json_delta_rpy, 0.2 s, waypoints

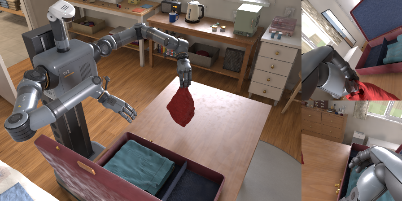R 448 13 232, 17 41 -90, 99 -8 15, 70, tips 17 3 123, 27 90 125, 6 90 124, -16 90 121. L 590 297 298, 26 -27 -93, -63 68 -37, 0, tips 15 -37 124, 24 -50 125, 6 -50 125, -13 -47 121. Base. Camera 1116 -671 1054, -48 62 -62, 80 60 -2

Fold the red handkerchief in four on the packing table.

{"right": {"position": {"x": 0.6, "y": 5.7, "z": 1.6}, "rotation": {"roll": 3.2, "pitch": -1.0, "yaw": 2.7}, "thumb": {"thumb_x": 0.1, "thumb_y": 0.1, "thumb_z": 0.0}, "index": {"index_x": -0.4, "index_y": -0.2, "index_z": -0.1}, "middle": {"middle_x": 0.0, "middle_y": 0.2, "middle_z": 0.0}, "ring": {"ring_x": 0.1, "ring_y": 0.2, "ring_z": 0.0}}, "left": {"position": {"x": 1.4, "y": -4.0, "z": 31.7}, "rotation": {"roll": -1.7, "pitch": -2.5, "yaw": 5.0}, "thumb": {"thumb_x": 6.3, "thumb_y": -36.1, "thumb_z": -17.6}, "index": {"index_x": -2.0, "index_y": 21.7, "index_z": -9.9}, "middle": {"middle_x": 0.0, "middle_y": 10.6, "middle_z": -5.2}, "ring": {"ring_x": 0.5, "ring_y": 0.1, "ring_z": 0.0}}}
